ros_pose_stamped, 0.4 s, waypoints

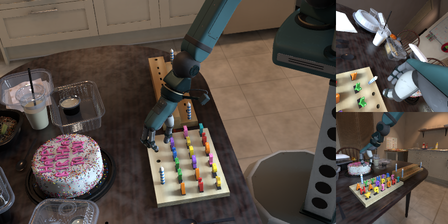R 297 608 142, 0 -1 -100, 38 93 -1, 24, tips 15 27 125, 21 67 125, 4 66 125. Base. Camera -245 1369 1016, 43 -64 -63, -85 -52 -6
pose: {position: {x: 0.2974, y: 0.6082, z: 0.1422}, orientation: {x: 0.193, y: 0.981, z: -0.003, w: 0.002}}
gripper: {position: 0.0241}
thumb: {thumb_x: 0.0152, thumb_y: 0.0274, thumb_z: 0.1246}
index: {index_x: 0.0208, index_y: 0.0666, index_z: 0.1253}
middle: {middle_x: 0.0041, middle_y: 0.0664, middle_z: 0.1251}
base: {forward: 0.0000, left: 0.0000, turn_left: 0.000}

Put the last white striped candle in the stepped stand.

pose: {position: {x: 0.2768, y: 0.6459, z: 0.1110}, orientation: {x: 0.171, y: 0.985, z: -0.001, w: 0.002}}
thumb: {thumb_x: 0.0148, thumb_y: 0.0267, thumb_z: 0.1248}
index: {index_x: 0.0207, index_y: 0.0666, index_z: 0.1253}
middle: {middle_x: 0.0041, middle_y: 0.0662, middle_z: 0.1249}
